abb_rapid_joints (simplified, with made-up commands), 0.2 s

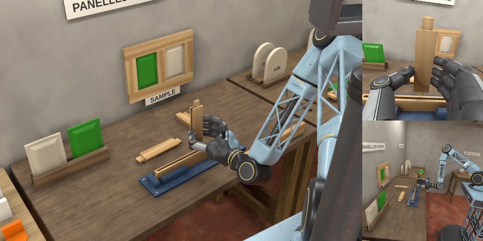R joints 46 62 31 138 -32 -87 57, 696 -62 1019, 99 12 0, 12 -99 4, 38, tips 0 -30 174, 30 32 177, 0 31 177, -30 30 177. Torso joints 583. Base. Camera -252 526 1814, 73 -40 -56, -49 -87 -1
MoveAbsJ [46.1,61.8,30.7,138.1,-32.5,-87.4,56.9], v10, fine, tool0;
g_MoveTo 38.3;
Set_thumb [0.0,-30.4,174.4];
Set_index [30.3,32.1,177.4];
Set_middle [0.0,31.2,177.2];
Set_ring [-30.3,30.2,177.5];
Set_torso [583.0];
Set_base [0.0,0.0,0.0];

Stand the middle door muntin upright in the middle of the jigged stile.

g_MoveTo 23.8;
Set_thumb [0.0,-10.7,168.1];
Set_index [30.3,19.8,174.5];
Set_middle [0.0,19.7,174.4];
Set_ring [-30.3,18.6,174.6];
Set_base [0.5,0.0,0.0];
